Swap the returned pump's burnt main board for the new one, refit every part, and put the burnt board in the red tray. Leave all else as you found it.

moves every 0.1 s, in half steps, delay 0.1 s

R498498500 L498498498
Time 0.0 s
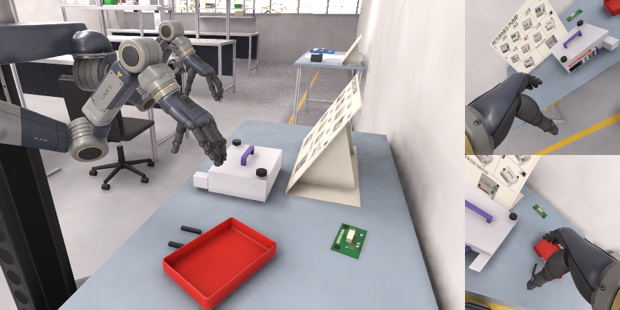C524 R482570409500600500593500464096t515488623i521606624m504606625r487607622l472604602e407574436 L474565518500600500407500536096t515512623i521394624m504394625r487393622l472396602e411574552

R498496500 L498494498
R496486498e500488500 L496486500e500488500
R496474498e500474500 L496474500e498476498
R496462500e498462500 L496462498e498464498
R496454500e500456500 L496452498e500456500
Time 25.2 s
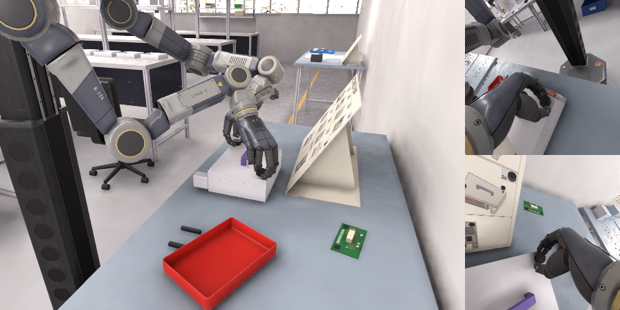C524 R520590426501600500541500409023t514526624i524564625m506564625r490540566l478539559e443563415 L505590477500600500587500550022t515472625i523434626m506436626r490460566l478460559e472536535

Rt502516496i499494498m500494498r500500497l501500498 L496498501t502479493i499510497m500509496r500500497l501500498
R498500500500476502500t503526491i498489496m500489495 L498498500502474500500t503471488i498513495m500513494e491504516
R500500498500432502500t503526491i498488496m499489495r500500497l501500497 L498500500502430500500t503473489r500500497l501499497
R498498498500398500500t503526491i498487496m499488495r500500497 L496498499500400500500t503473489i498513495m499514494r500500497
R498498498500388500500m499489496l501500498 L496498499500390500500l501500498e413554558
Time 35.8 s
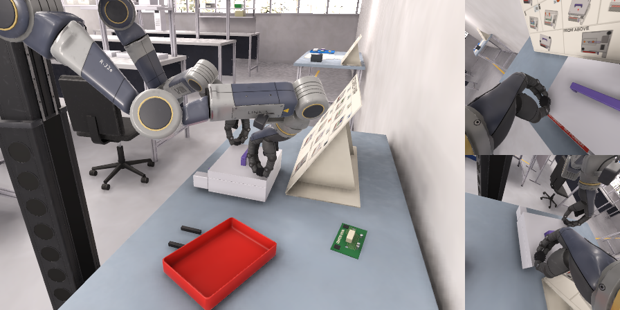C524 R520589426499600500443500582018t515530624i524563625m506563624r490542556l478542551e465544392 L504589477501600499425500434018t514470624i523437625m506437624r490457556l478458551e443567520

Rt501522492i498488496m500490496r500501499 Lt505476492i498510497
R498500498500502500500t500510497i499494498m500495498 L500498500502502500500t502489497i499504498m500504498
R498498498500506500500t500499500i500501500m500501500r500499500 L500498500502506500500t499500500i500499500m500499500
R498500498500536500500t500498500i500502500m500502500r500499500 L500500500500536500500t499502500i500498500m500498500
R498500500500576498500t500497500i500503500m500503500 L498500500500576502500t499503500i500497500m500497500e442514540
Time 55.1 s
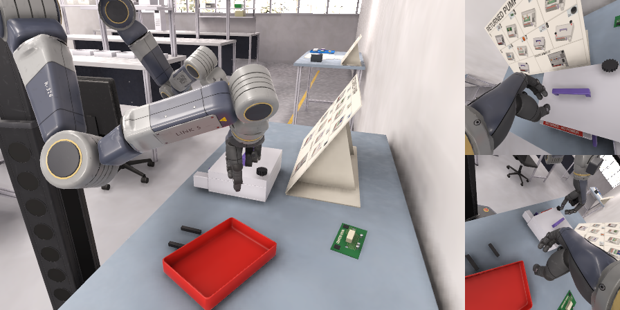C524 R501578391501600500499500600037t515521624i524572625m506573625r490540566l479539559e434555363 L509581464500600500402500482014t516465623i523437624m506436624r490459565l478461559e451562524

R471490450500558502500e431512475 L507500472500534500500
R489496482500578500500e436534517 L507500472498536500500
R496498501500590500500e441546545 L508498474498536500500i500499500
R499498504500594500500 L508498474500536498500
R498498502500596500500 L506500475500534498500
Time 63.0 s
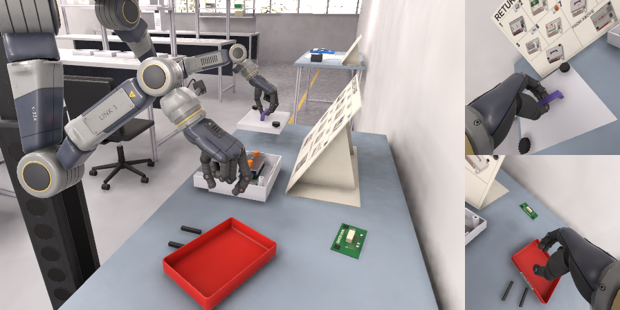C524 R497577385500600500595500468037t515521624i524572625m507573625r490540566l479539559e410572389 L533589539502600498405502532009t515465624i523441625m506440625r490457556l478458551e432556553

L497552496e493514485
L498522498e497506494
L498506498
L498502498
L498500498
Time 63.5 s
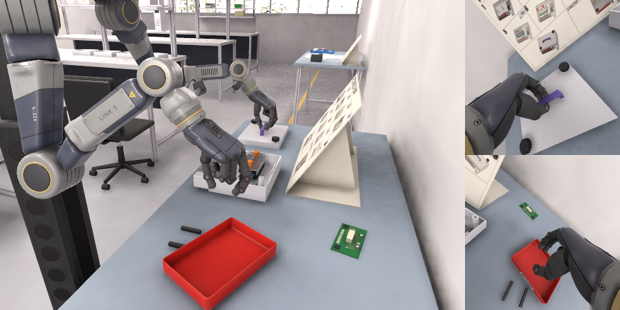C524 R497577385500600500595500468037t515521624i524572625m507573625r490540566l479539559e410572389 L533599539502600498405503532009t515465624i523441625m507441625r490457556l478458551e431559550

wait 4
L498500498t500493498i500504499m500504499
Lt500501500i500501500m500501500
Lt500502500i500498500m500498500
Lt500503500i500497500m500497500
Lt500503500i500496500m500496500
Lt500505500i500494500m500494500r500501502l500501501
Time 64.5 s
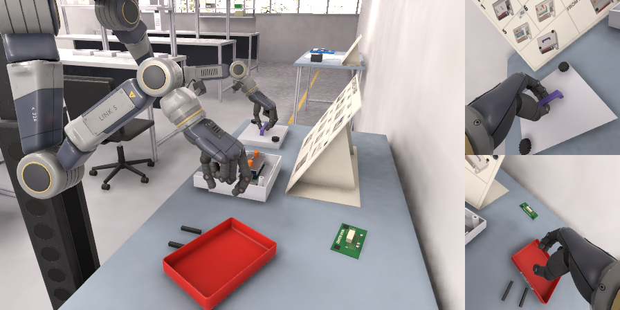C524 R497577385500600500595500468037t515521624i524572625m507573625r490540566l479539559e410572389 L533600539502600498405502532016t515468624i524438626m507438625r490457556l478458551e431559550

Lm500496500r500503503l501502505
Lr500502506l500501504
Lt500502500i500499500r500501504l501502504
Lm500499500r500500503l500501504
R507502515504494501500t500504500i500496500m500495500 L498490500r500499504l501501504
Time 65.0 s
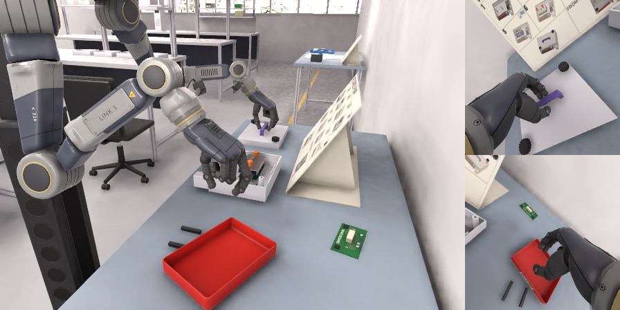C524 R497577385500600500595500468037t515521624i524572625m507573625r490540566l479539559e410572389 L533600539502600498405502532024t515473624i524433626m507434625r490460561l479461556e431559550

R522506543511482502500 L498476500
R533510563516474501500t500504500i500495500m500495500 L497450494i500501500r500500502
R537510571518470501500t500504500i500496500m500495500 L495424483m500501500r500500502l500500501
R537510571520470501500i500496500m500495500 L491428457r500501501
R535510571520470501500t500503500i500496500m500495500 L482460422e505502491
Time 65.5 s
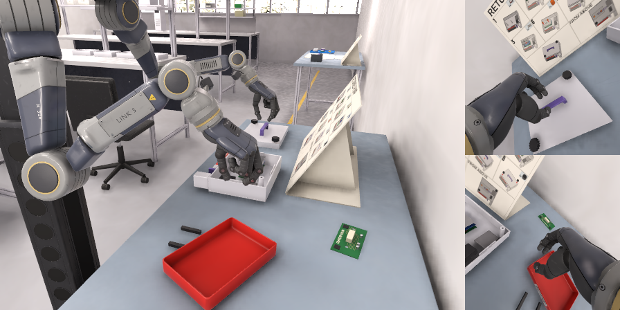C524 R506579401497599514599505490024t515526624i524566625m506565625r490540566l479539559e417570383 L532586535502600499405503532024t515473624i524434625m507434625r490459565l479461559e433557552

R537508571520472501500t500503500i500495500m500495500 L478488398e500514478
R536508569518472501500t500504500i500495500m500495500 L477498392e503518473
R537510571518470501500t500504500i500495500m500495500 L477500392
R537510571520470501500t500504500i500495500m500495500 L478498394
R539510570520470501500t500504500i500495500m500495500 L478498394
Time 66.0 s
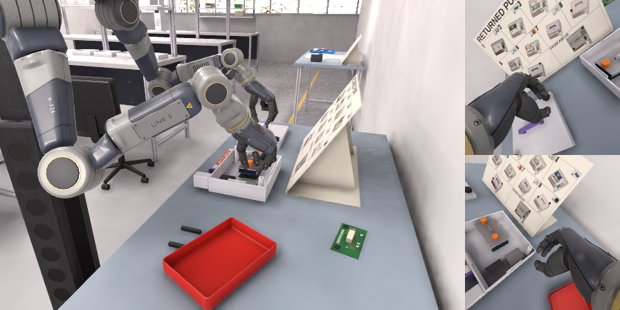C524 R516582421488595529598506519012t515531624i524559625m506557625r490540566l479539559e429565379 L526585507502600499405503532024t515473624i524434625m507434625r490460566l479461559e434561545

R539510572520472501500t500504500i500495500m500495500 L478498394
R537510573520472501500t500504500i500495500m500495500 L478500394e528504473
R537510571520472501500t500504500i500495500m500496500 L478500394e532500474
R536516565518474499500t500504500i500496500 L479506402e531500470
R530526556514478500500t500504500 L481520416e521504470
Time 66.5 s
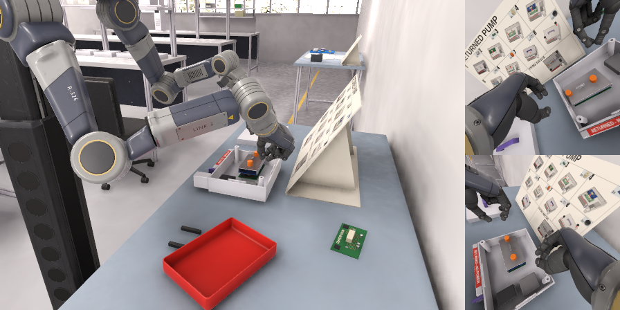C524 R526585441477589540589502545000t516537624i524552626m507551626r490540566l479539559e444559380 L521585478502600499405502532024t515473624i524434625m507434625r490460566l479461559e441563537

R519526537510486500500t499504500 L486524442e512504478
R507516519506492499500t499504500 L493512471500500498500
R501506506t500501500i499499500 L496502490
R498500502t501508497i498495498m499496497r500501499
Rt502517493i497491496m499491495r500500497l500501498
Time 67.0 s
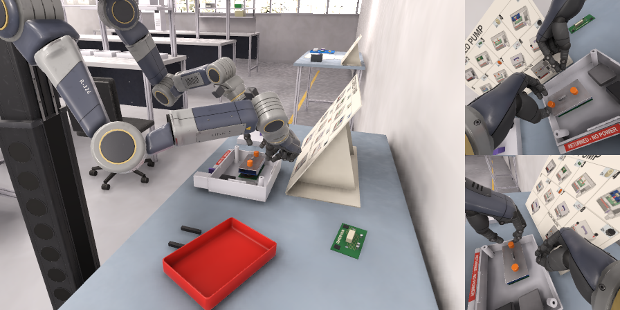C524 R529589446474587543586500552000t515541624i523550626m506550625r490540566l479539559e448557383 L519589470503600499405503532024t515473624i524434625m507434625r490460566l479461559e442563533

Rt503526488i496487494m499487493l501500497
Rt502518492i498491496m499492496r500500497l501501497
Rt501509497i500495498m500497498r500500497l501501497
Rt501500500i502499500m502501501r500500497l501500498
Rt500499500r500500497l500500498
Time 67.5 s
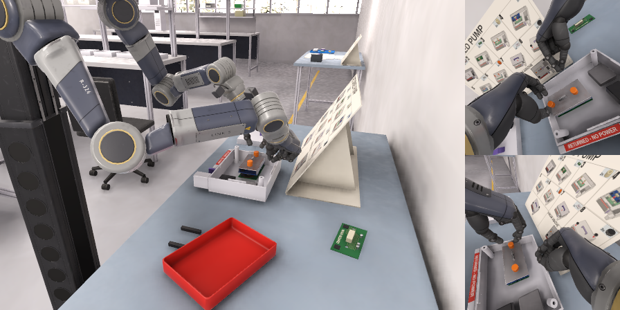C524 R529589446474587543586500552000t515543623i524550625m505549625r490540561l479540555e448557383 L520589470503600499405503532024t515473624i524434625m507434625r490460566l479461559e442563533

Rr500501498l500500498
R498506500m500499499l500501499 L498504500
R500518498t500502499l500501500 L500516498
R500522498500502500500r499501501l500500501 L500524498
R498520498i500498499 L498528498
R498516500 L496524501t500496500i500505500m500504500
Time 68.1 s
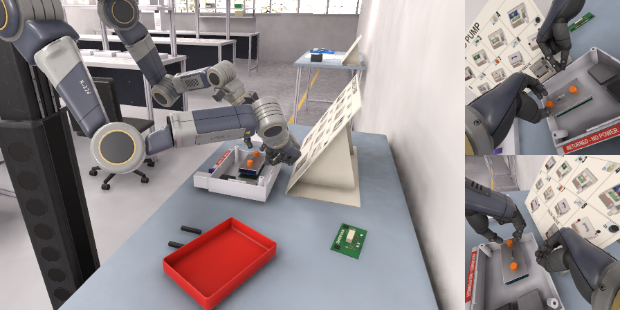C524 R529593446474587543586500551000t515541623i524550626m506549625r490541560l479540554e447558384 L520592470503600499405503532024t515473624i524434625m507434625r490460566l479461559e440565532

R498514500 L498516500
R498514498 L498508500t500496500i500506500m500504500
Lt500496500i500506500m500505500
L500500500t500496500i500506500
Lt500496500i500506500m500505500
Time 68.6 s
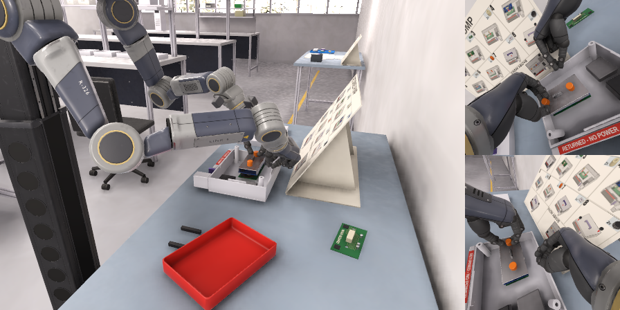C524 R529594446475587543586499551000t515540624i524549625m506548623r490541560l478540554e448558384 L519596470503600499405503532013t515468624i524441626m507440625r490460566l479461559e439565532

Ri499499500 Lt500496500i500501499m499500500
Lt501494498i499504498m499502499
Rm500502502 Lt501487496i498507497m499505497r500500497l500499498
Lt502483493i498511496m500509496l501500497
hold
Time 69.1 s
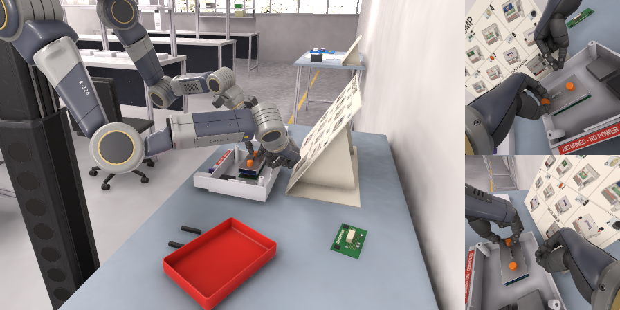C524 R529594446475587543586499551000t515540624i524550626m506547623r490541560l478540554e448558384 L519596470503600499405503532008t515465624i524443626m506441625r490460564l479461558e439565532

Lt502483494i498511496r500500497l501499498
Ll501500498
Lr500500497l500500498
Li497509497r500500497l500500498
hold
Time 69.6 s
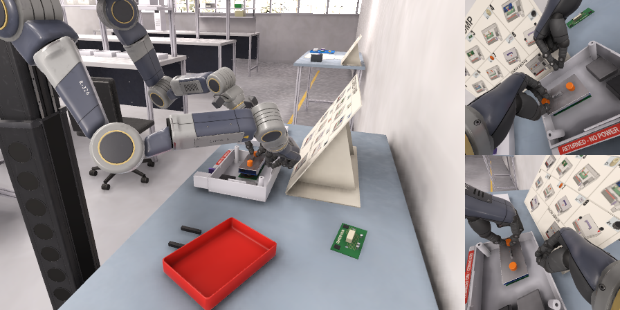C524 R529594446475587543586499551000t515540624i524550626m506547623r490541560l478540554e448558384 L519596470503600499405503532007t515465624i525444625m507442625r491460560l479461554e439565532

Lr499499497l500499498
Rt500502499 L502498498
hold
Lt501483494r500499499l500499498
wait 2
L500486500r500498499
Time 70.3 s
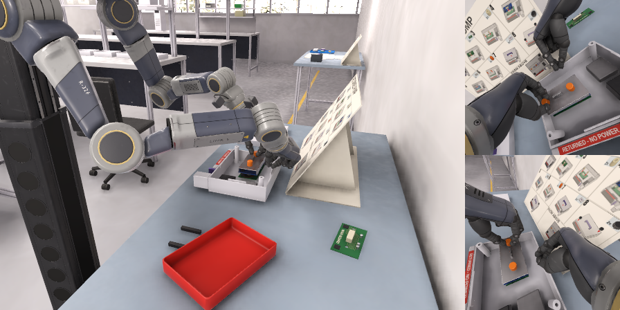C524 R529594446475587543586499551000t515540623i523549625m506547623r490541560l478540554e448558384 L520596470503600499405503532007t515466624i524444626m506442625r490459557l478459551e439565532

L500476500
L500478498
L498490498
L500494500
L500498500
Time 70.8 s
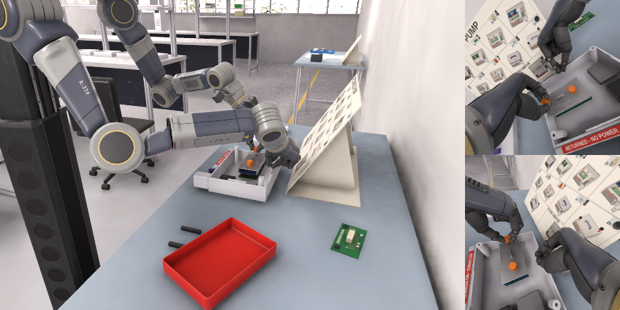C524 R529594447475587543586499551000t515540623i523549625m506547623r490541560l478540554e448558384 L520592470503600499405503532007t515465624i524444626m506442625r490457556l478459551e441564532

hold
hold
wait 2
R495492497 L500492498
R495470497e506492489 L500482502
R498454498 L506468521
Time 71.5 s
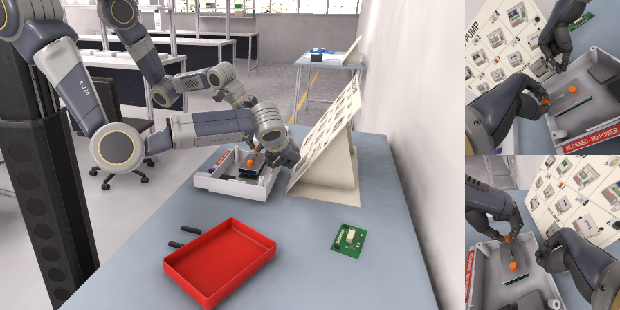C524 R529593446474587543586500551000t515540623i523549625m506549625r490541560l478540554e448557383 L520591470503600499405503532007t515465624i524444626m506442625r490457556l478459551e442564533

R498446498 L510460545e511484527
R490436492498504498500t500499500i500503500m500504501r500500502l501500501 L516482566500502500500
R484430478494508499500t500492500i501510500m500512501l500500503 L519516572
R472452454490518500500t500487501i501516501m500516501r500501503l500500503 L513548551
R462482433484526499500i500513500m500513500r500500502l500500503 L504568522
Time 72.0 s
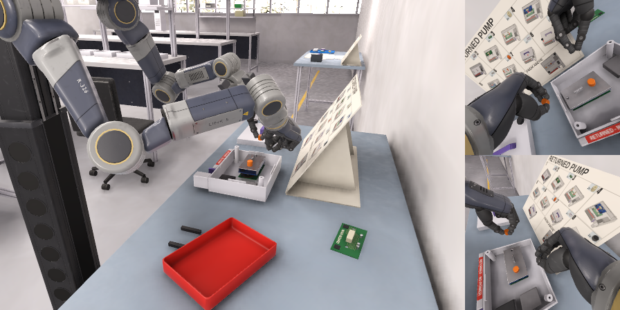C524 R527577442477588541588501547004t515537623i524554625m506556625r490541562l478540556e446557379 L524588484503600499406503533007t515465624i524444626m506442625r490457556l478459551e438563538

R456496424482530499500r500500502 L499578504502500500500
R456498422482530499500t500498500 L498574500
R456500424480530499500i500501500r500500502l500499501e445522489 L498550500
R457500426480530499500m501499500r500499501e448520495 L498522500
R457500426480530499500r500499501e448520503 L498508500
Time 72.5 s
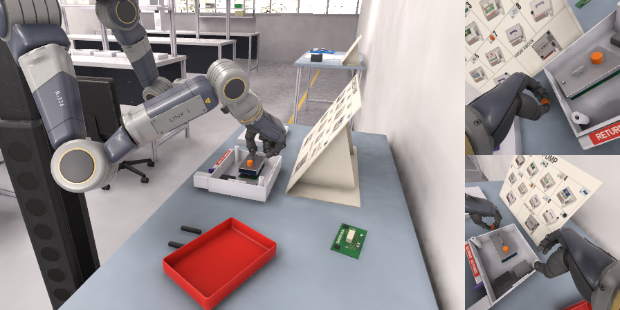C524 R516576422489595530598505519023t515528624i524565625m506566625r490541565l478540559e430564376 L525606485502600499406503533007t515465624i524444626m506442625r490457556l478459551e432567534

R456502424480528499500r500499501l501500501e451520510 L498506500
R456500424480528499500e454518514
R457500426480530499500l501500500e454518518
R457502426480530499500e457516524
R456502424480530499500e458516528
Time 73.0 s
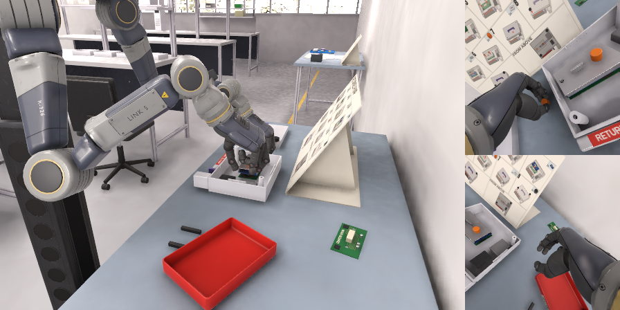C524 R505576401498599515599504489022t515528624i524565625m507565625r490540566l479539560e417569381 L525607485503600499406503533007t515465624i524444626m506442625r490457556l478459551e432567534

R456500424478530500500
R459500430480528499500
R474502458488518500500
hold
R498502498
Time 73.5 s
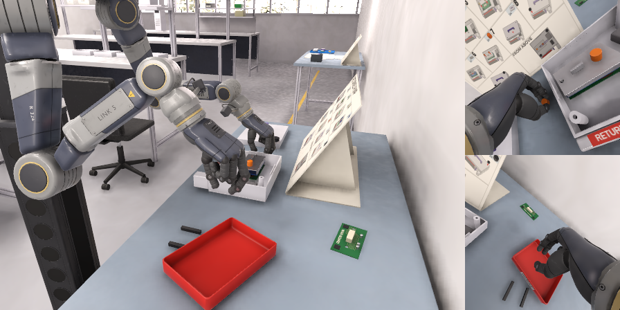C524 R497576384501600501594500467022t515528624i524565625m507565625r490540566l479539560e409572388 L525607485503600499406503533007t515465624i524444626m506442625r490457556l478459551e432567534

hold
Lt501487496i498507498m499506498
Lt500496499i499502499m500502499
Lt500501500i500499500m500499500
Lt500502500i500498500m501498500
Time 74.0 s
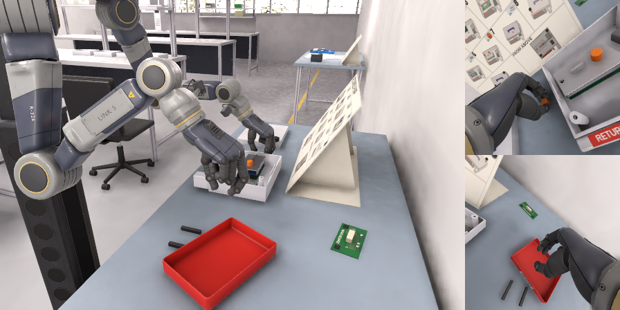C524 R497577384500600500594500467022t515528624i524565625m507565625r490540566l479539560e409572388 L525607485503600499406503533009t515466624i524444626m506442625r490457556l478459551e432567534

Lt500503500i500497500m500497500
Lt500504500i500496500m500496500
Lt500506500i500491499m500493500r500502504l500500503
Lt501504500i500493500m500495500l500501503
Lr500502507l501502506
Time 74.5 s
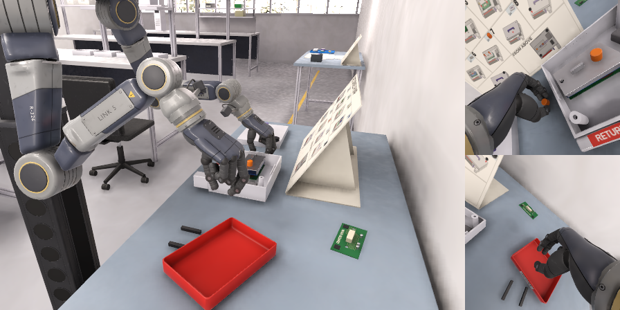C524 R497577384500600500594500467022t515528624i524565625m507565625r490540566l479539560e409572388 L525607485503600499406503533021t514472624i524437625m507435625r490458558l478459552e432567534

Lr500500504l500501504
L498496500r500500504l500500503
L498486500l500500502
L498468500r500500502e515492514
L498440500r500500502e524486520
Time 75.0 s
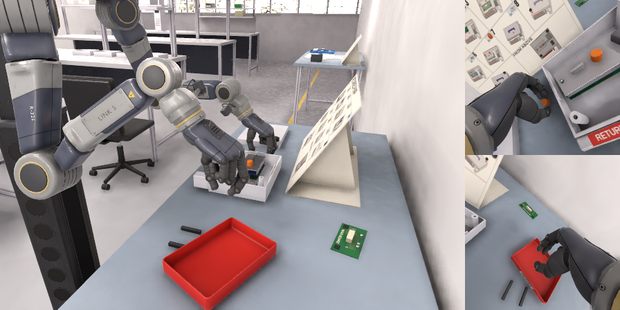C524 R497577384500600500594500467022t515528624i524565625m507565625r490540566l479539560e410572388 L525605485503600499406503533025t515473624i524434626m506434625r490459564l478460558e433566535

L498416498l500500501
L490414479r500501501
L485426458
L476456433l501500501
L471484416e534492476
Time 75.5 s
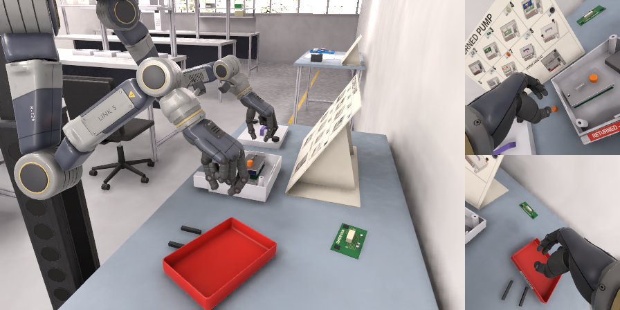C524 R497577384500600500594500467022t515528624i524565625m507565625r490540566l479539560e410572388 L523585479503600499406503533025t515473624i524434626m506434625r490460566l478460559e442562536

L468496408e533494470
L469500412500498500500e535496466
L473514424
L480524441
L486520464
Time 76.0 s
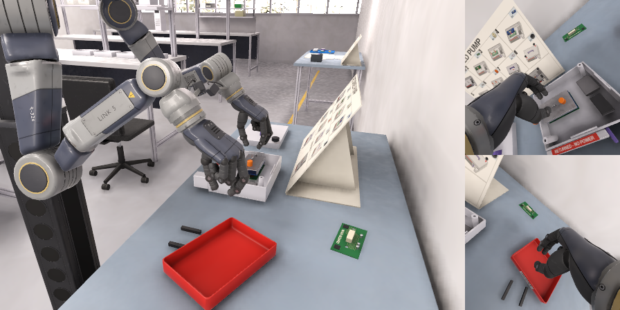C524 R497577384500600500594500467022t515528624i524565625m507565625r490540566l479539560e410572388 L515586456502600500405502532025t515473624i524434626m506434625r490460566l479460559e449562527

L491508485
R498498502
L498500500
hold
hold
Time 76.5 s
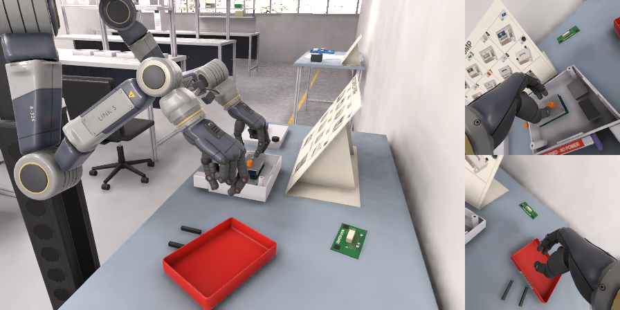C524 R497577384500600500594500467022t515528624i524565625m507565625r490540566l479539560e410572388 L514588453503600499405503532025t515473624i524434626m506434625r490460566l479460559e449562526

hold
L498498502
hold
L497498505
hold
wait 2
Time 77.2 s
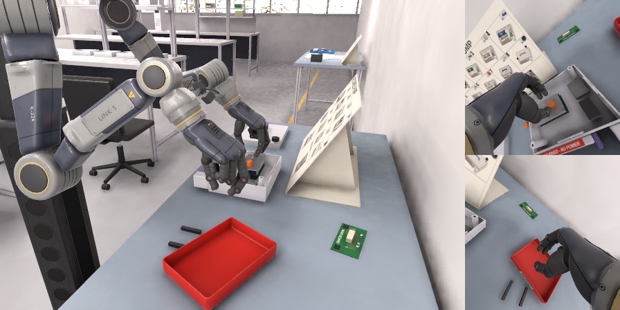C524 R497577384500600500594500467022t515528624i524565625m507565625r490540566l479539560e410572388 L514588453503600499405503532025t515473624i524434626m506434625r490460566l479460559e449562527

L498512500
L496522503
L496526503
L498526502t500496500i500506499m500504500
L498520502m500505500
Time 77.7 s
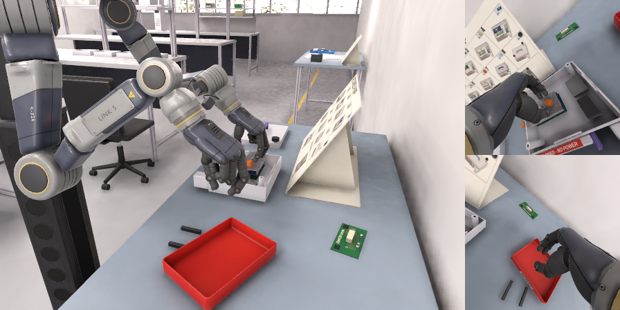C524 R497577384500600500594500467022t515528624i524565625m507565625r490540566l479539560e410572388 L514594454503600499405503532023t515473624i524434626m506434625r490460566l479460559e446564526

L498514500t500496500i500506500
Lt500496500i500504500m500505500
Li500504500m500505500
Lt500496500i500505500m500505500
Lt500496500i499500500m500505500
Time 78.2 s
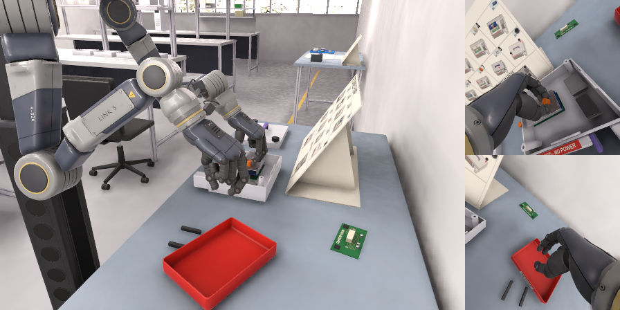C524 R497577384500600500594500467022t515528624i524565625m507565625r490540566l479539560e410572388 L514596454503600499405503532011t515467624i524441626m507442625r490460566l479460559e445564526

Lt500497499i499502499m500501499
Lt501490497i499505498m499504498r500500498l500500498
Lt501485495i499509497m499507496r500500497
Lt501488496i499507498m499506497l500500497
Lt501488496i498508497m500506497r500500497
Lt501487496r500500497l501499498
Lm500505498l501499498
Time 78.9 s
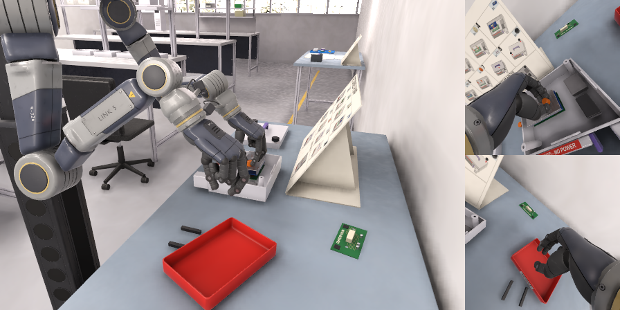C524 R497577384500600500594500467022t515528624i524565625m507565625r490540566l479539560e410572388 L514596454502600499405503532008t515465624i524442625m506444625r490460561l479460556e445564526

Lr500500497l500499498
hold
Lr500500497l500500498
hold
L498498498r499499498l500499498
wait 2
L498486500t501488496i499507498r500499499l500500499
L498474500
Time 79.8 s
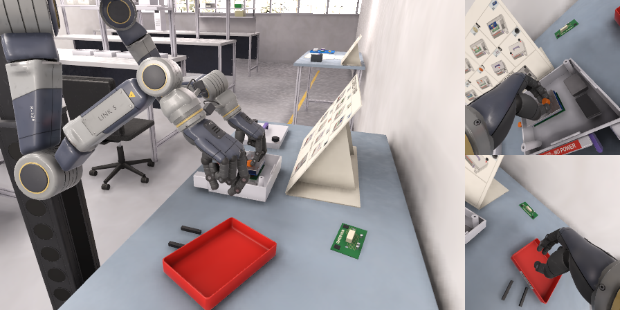C524 R497577384500600500594500467022t515528624i524565625m507565625r490540566l479539560e410572388 L514596454502600499405502532008t515465624i524442625m506444625r490459557l478458552e445564526

L498476500t501487496i499508498r500498499
L496488501i498508497e511492504
Lt501488496
hold
hold
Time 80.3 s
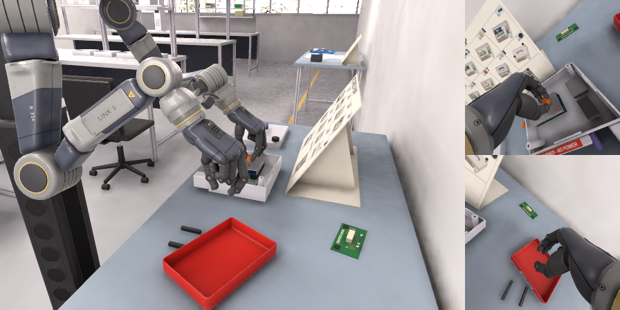C524 R497577384500600500594500467022t515528624i524565625m507565625r490540566l479539560e410572388 L514592453503600499405503532007t515465624i524442625m506444625r490457556l478458551e447563527

hold
hold
L498492500
L501482504
L511468518
L525458536
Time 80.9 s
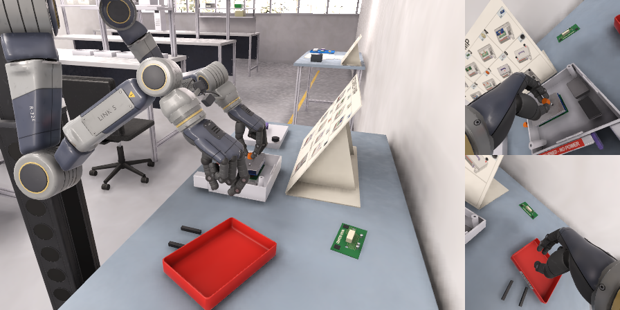C524 R497577384500600500594500467022t515528624i524565625m507565625r490540566l479539560e410572388 L515588455503600499405503532008t515465624i524442625m506444625r490457556l478458551e449562527

L540470556
L549490571
L554498576500502500500e502486534
L553500574e504484534
L549514571t502486496i498509497e499490527
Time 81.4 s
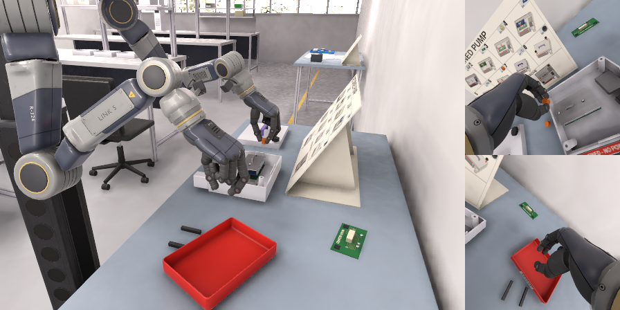C524 R497577384500600500594500467022t515528624i524565625m507565625r490540566l479539560e410572388 L528585473502600499406502533008t515465624i524442625m506444625r490457556l478458551e450558535

L541530560t502485495i498510497m500506498
L527550538t503483494i498511496m500507497
L511566516
L501576504
L496572501
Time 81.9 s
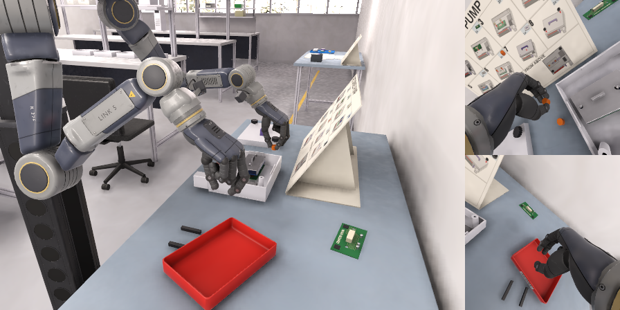C524 R497577384500600500594500467022t515528624i524565625m507565625r490540566l479539560e410572388 L535599482502600499406502533007t515465624i524442626m506444625r490457556l478458551e446561536

L496548499
L498520500
L498508500
L498504500
L498502500
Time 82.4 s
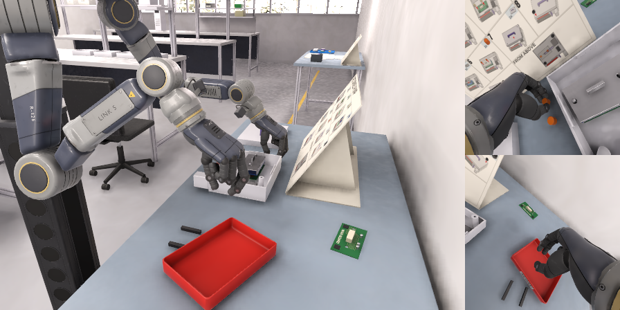C524 R497577384500600500594500467022t515528624i524565625m507565625r490540566l479539560e410572388 L535607482502600499406503533007t515465624i524442626m506444625r490457556l478458551e444562534

hold
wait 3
Lt501491497i499505498m500503498
Lt500499500i500501500m500501500
Lt500502500i500499500m500498500
Lt500503500i500497500m500497500
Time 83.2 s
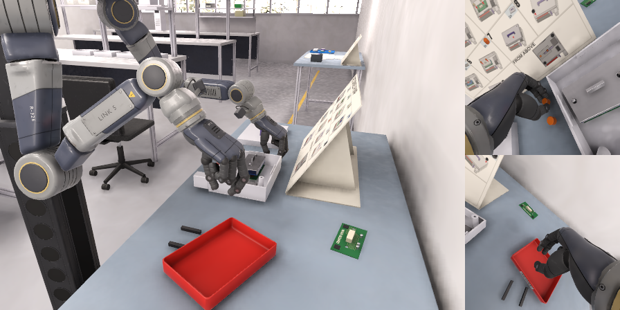C524 R497577384500600500594500467022t515528624i524565625m507565625r490540566l479539560e410572388 L535607482503600499406503533009t515466624i524442626m506443625r490457556l478458551e444562534

Lt500503500i500496500m500496500
Lt500506500i500492500m500491500r500501502l500501501
Lt500505500r500503503l500501504
Lt500503500i499496500r500502506l500501503
Lr500501504l501501505
